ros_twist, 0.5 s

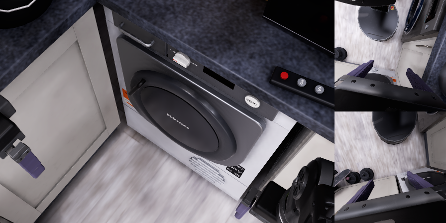R 541 -182 925, 0 0 -100, 0 100 0, 110. L 380 263 968, 0 0 -100, 0 100 0, 110. Camera 348 -93 1595, 37 26 -89, 59 -81 1

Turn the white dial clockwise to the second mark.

right_twist: {linear: {x: 0.000, y: 0.000, z: 0.000}, angular: {x: 0.00, y: 0.00, z: 0.00}}
right_gripper: {position: 0.110}
left_twist: {linear: {x: 0.110, y: -0.022, z: -0.049}, angular: {x: -0.21, y: -0.27, z: 0.37}}
left_gripper: {position: 0.051}
